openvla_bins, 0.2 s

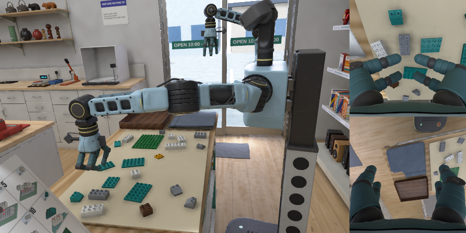R 205 -362 1356, 6 95 31, -39 31 -87, 112, tips 19 -66 131, 19 66 131, -19 66 131, -19 -66 131. L -262 179 798, 7 95 32, 20 -33 92, 19, tips 19 18 109, 19 -18 109, -19 -18 109, -19 18 109. Base. Camera 518, -6 -95 -31

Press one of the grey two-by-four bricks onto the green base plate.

128 128 128 128 128 128 255 128 128 128 128 128 128 128 128 128 128 128 128 127 149 128 128 126 127 44 128 128 128 128 128 128 128 128 128 128 128 128 128 128 128
